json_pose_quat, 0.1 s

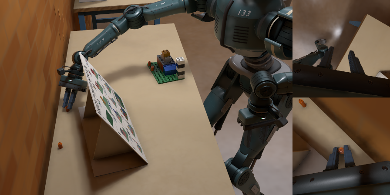R 693 -346 24, 56 31 -77, 49 -87 1, 15. L 371 379 167, 0 0 -100, 95 -31 0, 39. Base. Camera 1125 949 977, -44 -69 -58, -82 56 -4
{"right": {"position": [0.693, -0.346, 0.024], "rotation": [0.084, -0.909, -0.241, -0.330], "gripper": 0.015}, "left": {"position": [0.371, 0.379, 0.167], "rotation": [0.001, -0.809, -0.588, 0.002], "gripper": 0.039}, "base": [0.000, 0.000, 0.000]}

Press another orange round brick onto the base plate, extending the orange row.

{"right": {"gripper": 0.008}}
